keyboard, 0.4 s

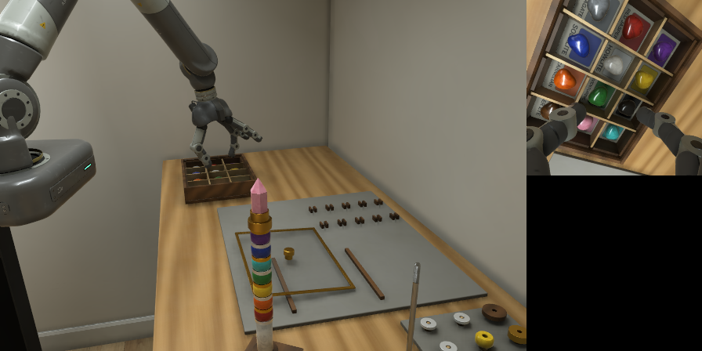R -141 386 1238, 14 99 10, 78 -17 60, 63, tips 0 -47 176, 30 122 160, 0 38 178, -30 125 156. Base. Camera 486, -1 35 94, 100 3 0

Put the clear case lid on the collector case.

> d35 r2 s91 k1 q13 j2 x28 thumb 0 8 0 middle 0 -7 0 ring 0 -1 1
